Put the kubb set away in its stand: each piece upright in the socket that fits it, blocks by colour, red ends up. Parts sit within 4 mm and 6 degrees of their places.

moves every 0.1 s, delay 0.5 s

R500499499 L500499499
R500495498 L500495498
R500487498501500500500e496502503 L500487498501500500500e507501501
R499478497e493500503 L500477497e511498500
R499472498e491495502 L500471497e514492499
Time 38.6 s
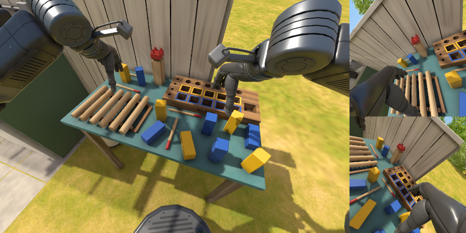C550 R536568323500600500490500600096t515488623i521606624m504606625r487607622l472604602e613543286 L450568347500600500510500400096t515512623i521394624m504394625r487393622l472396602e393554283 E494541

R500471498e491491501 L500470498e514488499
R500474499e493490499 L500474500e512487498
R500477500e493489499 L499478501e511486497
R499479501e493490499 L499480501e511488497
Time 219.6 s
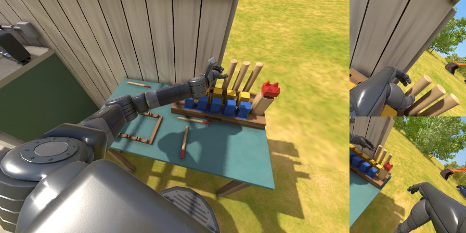C553 R620569272504598517527482595096t515488623i523606624m506606625r490540567l479539560e621552167 L555598385588537529532498405035t514477624i523427625m506427625r490457556l478458551e445593330 E531550

L457499489490491514500e489486505
L454504492490491514500r500499502
L451507494489490514500
L449508495489490514500
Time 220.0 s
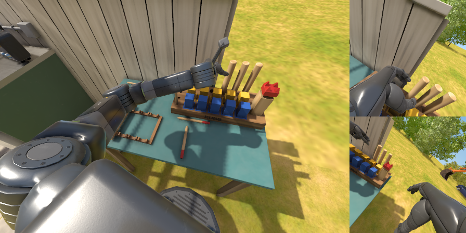C553 R620569272504598517527482595096t515488623i523606624m506606625r490540567l479539560e621552168 L545588374575557533545492411043t515483624i524424625m506424625r490461562l478461557e446586334 E531550

L449509495489490515500e480490500
L449509495490490515500r500500501e477482501
L450509495490490514500e473472502
L450510495489490514500e469462502
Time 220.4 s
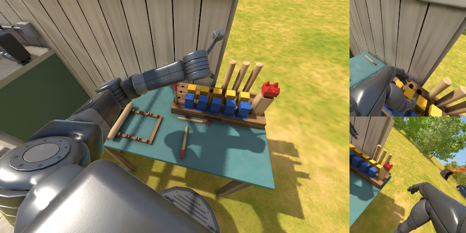C553 R620569272504598517527482595096t515488623i523606624m506606625r490540567l479539560e621552168 L526590370558575532558490419044t515483624i524424625m506424625r490460565l479461559e440581336 E531550

L450510495489491514500e469457500
L450509496489491514500e474458498
L450509496489490514500e475464495
L450509496490490514500e478469493
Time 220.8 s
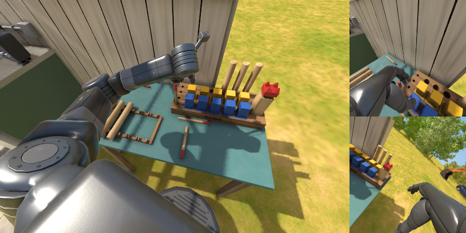C553 R621569272504598517527482595096t515488623i523606624m506606625r490540567l479539560e621552167 L505595368538589527570492429044t515483624i524424625m506424625r490460566l479461559e431575336 E531550

L450510495490491514500e482473492
L451511495490491514500e484477492
L451510496490491514500e486480492
L451510496490490514500e487480492
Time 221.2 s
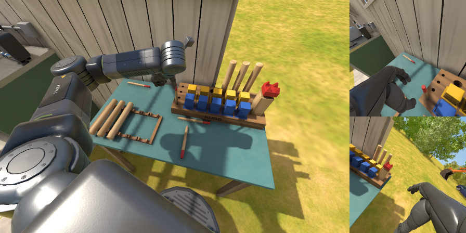C553 R620569272504598517527482595096t515488623i523606624m506606625r490540567l479539560e621552168 L484599366516597517580497440044t515483624i524424625m506424625r490460566l479461559e419558335 E531550

L450511496489490514500e490483493
L452511496489491514500e491486494
Re500500500 L454514496490491514500e496490496
L457517497490491514500e500494500
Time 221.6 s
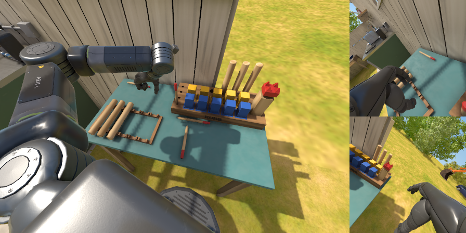C553 R621569272505598517527482595096t515488623i523606624m506606625r490540567l479539560e622552168 L463604364496600504587506451044t515483624i524424625m506424625r490460566l479461559e412548331 E531550

L463523498490491514500e507500505
L471528498490491514500e515508510
L483537500490491514500e528515517
L492543501491491513500e537520520
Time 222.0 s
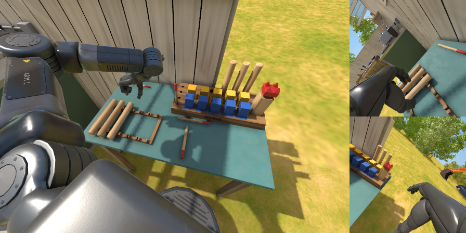C553 R621569272505598517527482595096t515488623i523606624m506606625r490540567l479539560e622552168 L442609361477597487591517462044t515483624i524424625m506424625r490460566l479461559e408543329 E531550

L496541500493493510500
L496534498496496506500
L497518498498498503500
hold
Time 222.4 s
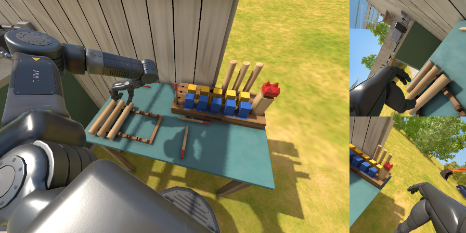C553 R620568272505598517527482595096t515488623i523606624m506606625r490540567l479539560e622552168 L429620360462587470591530471044t515483624i524424625m506424625r490460566l479461559e414545332 E531550

L500500499
hold
hold
hold
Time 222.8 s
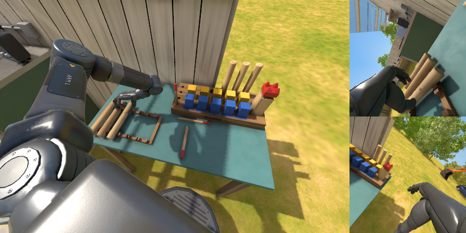C553 R621569272505598517527483595096t515488623i523606624m506606625r490540567l479539560e621552167 L427634359455580460589537475044t515483624i524424625m506424625r490460566l479461559e425553337 E531550

hold
L501499501
hold
hold
hold
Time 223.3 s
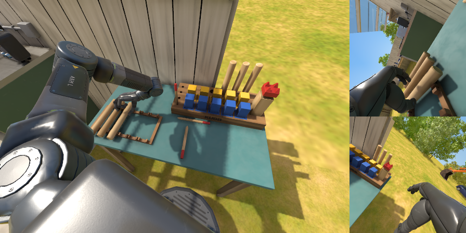C553 R621569272505598517527482595096t515488623i523606624m506606625r490540567l479539560e622552167 L428634359455580461589537475044t515483624i524424625m506424625r490460566l479461559e425553337 E531550

L496508496
L492516494
L490519493
L491517495
L492513496
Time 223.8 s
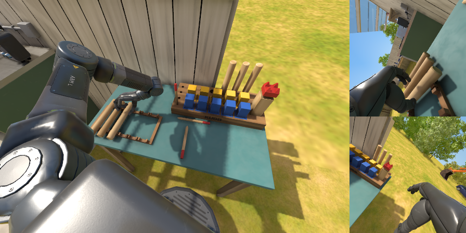C553 R621569272505598517527482595096t515488623i523606624m506606625r490540567l479539560e622552167 L428634360455580461589537475044t515483624i524424625m506424625r490460566l479461559e425553337 E531550

L494509497
L497505499
hold
hold
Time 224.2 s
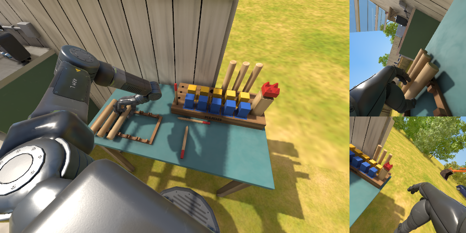C553 R621569272505598517527482595096t515488623i523606624m506606625r490540567l479539560e622552167 L425641357455580460589537475044t515483624i524424625m506424625r490460566l479461559e425557337 E531550

hold
Lt500495500i500505500m500505500
hold
Lt500495500i500505500m500505500
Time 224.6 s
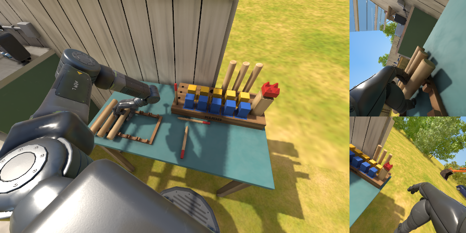C553 R621569272505598517527482595096t515488623i523606624m506606625r490540567l479539560e622552167 L423644357455580461589537475044t515483624i524424625m506424625r490460566l479461559e424559337 E531550

Lt500495500i500505500m500505500
Lt500496500i500505500m500505500
Lt500495500i500505500m500505500
Lt500499500i499500500m500501500
Lt501486496i499506498m500507497r500499499l500499499
Lt503473491i498513496m500513494r500500497l501500498
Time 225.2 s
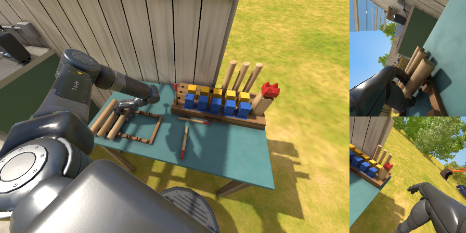C553 R621569272505598517527482595096t515488623i523606624m506606625r490540567l479539560e622552167 L423644357455580461589537475033t515478625i524429625m506429625r490460566l479461559e424559337 E531550

Lt504464485i498518494m499518492l501500497
L500492499r500500497l501500497
L501479499501501499500i498518494m499518492r500500497
L508466498502502497500r500500497l500500498e487478496
L520460496504505494500r500500497l500500498
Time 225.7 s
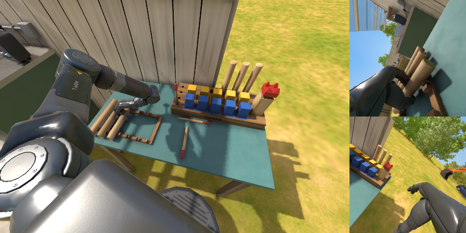C553 R621569272505598517527482595096t515488623i523606624m506606625r490540567l479539560e622552167 L423644357455580461589537475027t515474624i524433625m506432626r490460566l479461559e424559337 E531550

L531457494506507491500
L537458492507509489500r500499497l500499498
L539459491508510488500
L540459492508510488500e496479496
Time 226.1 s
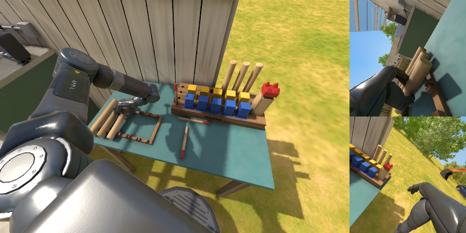C553 R621569272505598517527483595096t515488623i523606624m506606625r490540567l479539560e622552167 L424639357456581462589537474024t515473624i524433625m506433625r490460562l479461556e421554336 E531550

Re500499499 L540459492508509488500r500499498l500499498e502476497
L541459492507509488500e504475498
L540459492507510488500e505480498
L539459492508510488500r499498499l500499499e505482498
